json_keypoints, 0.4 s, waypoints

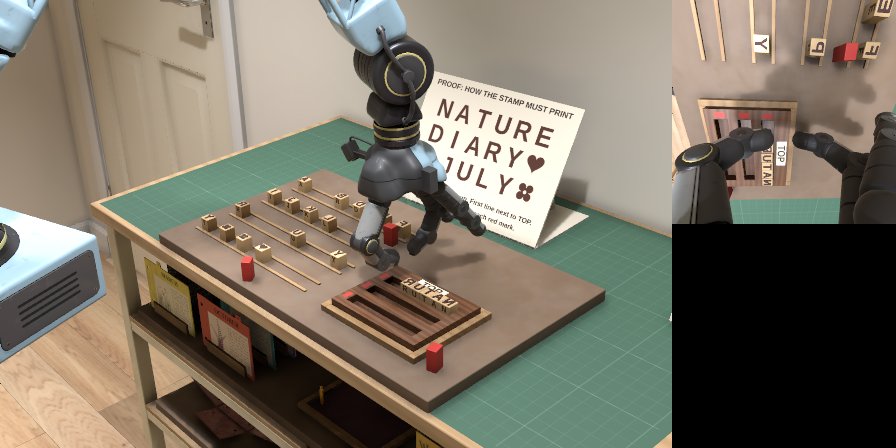R 533 -311 66, 4 -2 -100, 95 -30 4, 22, tips 0 -25 158, 30 118 162, 0 20 160, -30 118 163. Camera -443 -854 695, 74 49 -46, 53 -84 -5
{"arm": {"points": [528.6, -309.0, 186.0, 513.3, -304.8, 65.2, 553.2, -317.2, 67.0], "thumb": [0.0, -24.6, 157.8], "index": [30.3, 118.4, 162.3], "middle": [0.0, 20.5, 160.2], "ring": [-30.3, 118.1, 162.7]}}

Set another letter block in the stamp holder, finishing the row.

{"arm": {"points": [654.9, -204.6, 183.1, 638.4, -199.6, 61.9, 684.6, -213.9, 64.7], "thumb": [0.0, -26.7, 157.8], "index": [30.3, 124.6, 157.2], "middle": [0.0, 24.4, 160.3], "ring": [-30.3, 124.3, 157.0]}}
